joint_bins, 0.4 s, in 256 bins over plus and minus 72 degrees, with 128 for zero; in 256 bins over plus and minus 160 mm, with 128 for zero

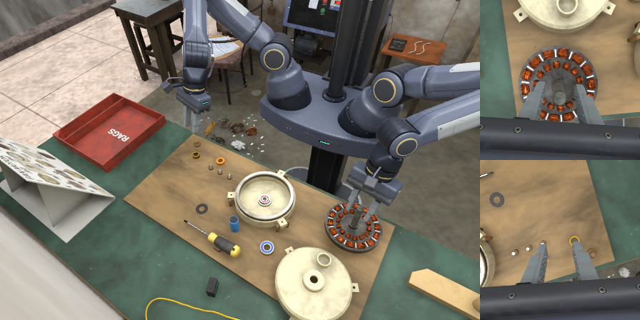R joints 66 34 82 115 111 -66 56, 439 -288 1045, 28 -7 -96, -23 -97 0, 33. L joints 65 41 77 122 103 -59 42, 426 252 988, 29 -5 -96, -17 -99 0, 39. Torso joints 576. Base. Camera 917 270 1673, -52 -41 -75, -56 83 -7

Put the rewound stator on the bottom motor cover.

129 128 128 128 128 128 128 78 128 128 127 128 127 128 129 90 128 128 128 128
